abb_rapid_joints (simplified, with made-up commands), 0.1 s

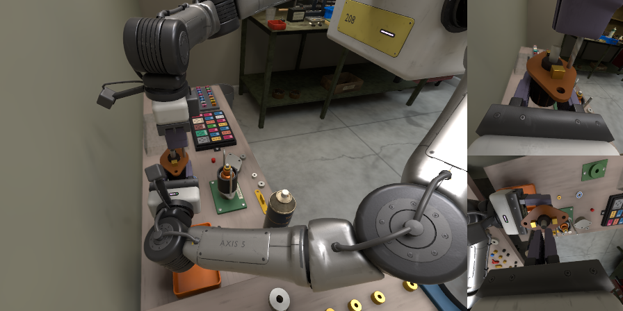R joints 74 -3 -78 67 71 -95 68, 549 108 304, 0 0 -100, 0 -100 0, 5. L joints 52 30 -76 59 -17 69 -114, 562 104 215, -12 -99 1, -99 12 -1, 43. Torso joints 522. Base. Camera 542 468 591, -21 -69 -69, -96 27 3
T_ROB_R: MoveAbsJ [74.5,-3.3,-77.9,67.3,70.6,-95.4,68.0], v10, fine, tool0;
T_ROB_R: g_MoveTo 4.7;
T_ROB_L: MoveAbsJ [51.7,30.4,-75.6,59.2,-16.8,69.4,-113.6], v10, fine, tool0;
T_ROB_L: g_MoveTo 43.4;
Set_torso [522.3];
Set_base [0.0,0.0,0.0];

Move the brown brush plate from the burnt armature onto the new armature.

T_ROB_R: MoveAbsJ [75.8,-3.1,-76.8,68.1,71.4,-96.9,68.4], v100, fine, tool0;
T_ROB_R: g_MoveTo 0.1;
T_ROB_L: MoveAbsJ [51.7,30.3,-75.7,58.9,-16.9,69.4,-113.6], v20, fine, tool0;
T_ROB_L: g_MoveTo 33.7;
